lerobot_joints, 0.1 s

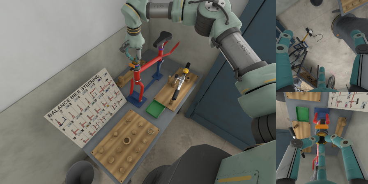R joints 107 45 -116 65 -103 98 -165, 590 -401 389, 1 0 -100, 88 -48 0, 17, tips 0 -16 147, 15 8 147, -15 7 147. L joints 135 58 -106 102 -114 137 -98, 408 351 594, 0 0 -100, 0 -100 0, 142, tips 0 82 147, 71 -41 147, -71 -41 147. Torso joints 482. Base. Camera 246 47 897, 34 -45 -82, -82 -57 -3
{"right_j1.pos": 106.5, "right_j2.pos": 44.7, "right_j3.pos": -115.8, "right_j4.pos": 65.0, "right_j5.pos": -103.4, "right_j6.pos": 98.4, "right_j7.pos": -164.8, "right_grip.pos": 12, "right_thumb_x.pos": 0.0, "right_thumb_y.pos": -16.3, "right_thumb_z.pos": 147.2, "right_index_x.pos": 14.5, "right_index_y.pos": 8.1, "right_index_z.pos": 147.3, "right_middle_x.pos": -14.6, "right_middle_y.pos": 7.2, "right_middle_z.pos": 147.2, "left_j1.pos": 135.2, "left_j2.pos": 58.3, "left_j3.pos": -106.1, "left_j4.pos": 101.7, "left_j5.pos": -114.4, "left_j6.pos": 137.3, "left_j7.pos": -97.6, "left_grip.pos": 100, "left_thumb_x.pos": 0.0, "left_thumb_y.pos": 82.0, "left_thumb_z.pos": 146.6, "left_index_x.pos": 71.1, "left_index_y.pos": -41.0, "left_index_z.pos": 146.5, "left_middle_x.pos": -71.1, "left_middle_y.pos": -41.0, "left_middle_z.pos": 146.5, "t1.pos": 481.8, "forward.pos": 0.0, "left.pos": 0.0, "turn_left.pos": 0.0}

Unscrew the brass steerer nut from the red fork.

{"right_j1.pos": 105.8, "right_j2.pos": 44.8, "right_j3.pos": -115.9, "right_j4.pos": 65.0, "right_j5.pos": -103.4, "right_j6.pos": 97.9, "right_j7.pos": -165.0, "right_grip.pos": 18, "right_thumb_x.pos": 0.0, "right_thumb_y.pos": -24.3, "right_thumb_z.pos": 149.2, "right_index_x.pos": 18.9, "right_index_y.pos": 9.7, "right_index_z.pos": 149.1, "right_middle_x.pos": -16.6, "right_middle_y.pos": 10.2, "right_middle_z.pos": 147.2, "left_j1.pos": 135.1, "left_j2.pos": 58.2, "left_j3.pos": -106.0, "left_j4.pos": 101.6, "left_j5.pos": -114.4, "left_j6.pos": 137.3, "left_j7.pos": -97.6, "left_grip.pos": 100, "left_thumb_x.pos": 0.0, "left_thumb_y.pos": 82.0, "left_thumb_z.pos": 146.6, "left_index_x.pos": 71.1, "left_index_y.pos": -41.1, "left_index_z.pos": 146.5, "left_middle_x.pos": -71.1, "left_middle_y.pos": -41.0, "left_middle_z.pos": 146.5, "t1.pos": 481.6, "forward.pos": -0.1, "left.pos": -0.1, "turn_left.pos": 0.0}
